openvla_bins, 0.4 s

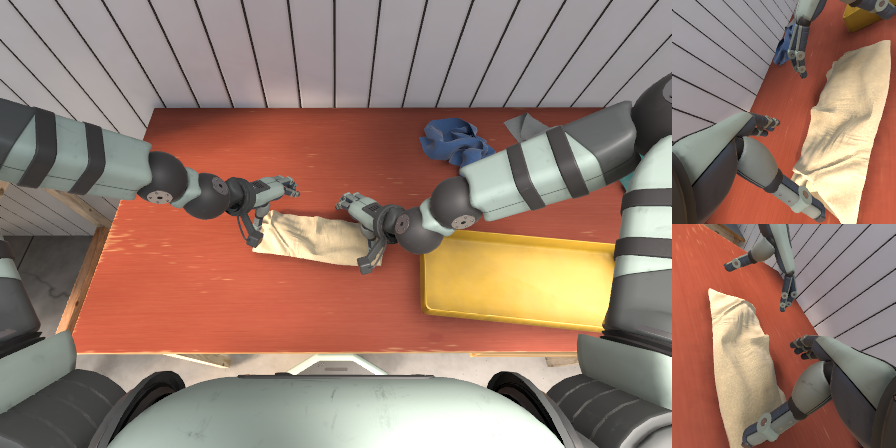R 39 15 659, -14 44 89, -50 -80 32, 81, tips 13 -23 96, 18 102 96, 4 103 97, -11 103 94. L -123 -24 673, 3 46 89, -60 72 -35, 81, tips 12 22 97, 18 -99 99, 3 -101 98, -11 -101 96. Base. Head 0 62. Camera 1516, 0 -47 -88

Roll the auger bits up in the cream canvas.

128 133 137 125 142 178 255 128 128 128 128 128 128 128 128 128 128 128 128 142 143 135 129 120 69 255 129 128 128 128 128 128 128 128 128 128 128 128 128 128 128 128 128
